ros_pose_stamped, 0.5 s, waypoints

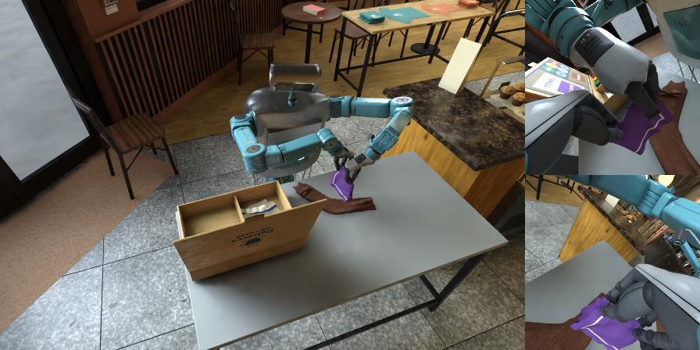R 413 112 222, 0 0 -100, 0 100 0, 1, tips 15 35 125, 21 51 126, 3 52 126. L 492 112 224, 0 0 -100, 0 100 0, 0, tips 15 -37 126, 20 -52 126, 3 -52 126. Base. Camera 1240 -521 1162, -67 22 -70, 33 94 -2
right_pose: {position: {x: 0.4127, y: 0.1122, z: 0.2218}, orientation: {x: 0.002, y: -1.000, z: -0.001, w: 0.002}}
right_gripper: {position: 0.0014}
right_thumb: {thumb_x: 0.0151, thumb_y: 0.0351, thumb_z: 0.1254}
right_index: {index_x: 0.0206, index_y: 0.0512, index_z: 0.1259}
right_middle: {middle_x: 0.0035, middle_y: 0.0517, middle_z: 0.1264}
left_pose: {position: {x: 0.4923, y: 0.1125, z: 0.2235}, orientation: {x: 0.001, y: 1.000, z: 0.001, w: 0.001}}
left_gripper: {position: 0.0002}
left_thumb: {thumb_x: 0.0153, thumb_y: -0.0366, thumb_z: 0.1257}
left_index: {index_x: 0.0203, index_y: -0.0520, index_z: 0.1259}
left_middle: {middle_x: 0.0035, middle_y: -0.0515, middle_z: 0.1264}
base: {forward: 0.0000, left: 0.0000, turn_left: 0.000}

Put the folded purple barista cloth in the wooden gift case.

right_pose: {position: {x: 0.4125, y: 0.1128, z: 0.2220}, orientation: {x: 0.002, y: -1.000, z: -0.001, w: 0.001}}
right_gripper: {position: 0.0000}
right_thumb: {thumb_x: 0.0177, thumb_y: 0.0645, thumb_z: 0.1135}
right_index: {index_x: 0.0191, index_y: 0.0322, index_z: 0.1170}
right_middle: {middle_x: 0.0046, middle_y: 0.0416, middle_z: 0.1212}
left_pose: {position: {x: 0.4925, y: 0.1131, z: 0.2230}, orientation: {x: -0.003, y: 1.000, z: 0.001, w: 0.001}}
left_gripper: {position: 0.0000}
left_thumb: {thumb_x: 0.0184, thumb_y: -0.0659, thumb_z: 0.1139}
left_index: {index_x: 0.0194, index_y: -0.0341, index_z: 0.1178}
left_middle: {middle_x: 0.0046, middle_y: -0.0415, middle_z: 0.1213}
base: {forward: 0.0000, left: -0.1093, turn_left: 0.000}
